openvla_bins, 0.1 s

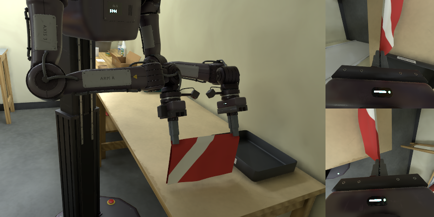R 39 102 759, 9 99 -8, 37 -11 -92, 2. L 256 87 850, 10 99 -8, -37 11 92, 2. Base. Camera 1346, 9 -93 -36

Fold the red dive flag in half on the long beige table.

128 128 128 128 128 128 2 128 128 128 128 128 128 3 128 128 128
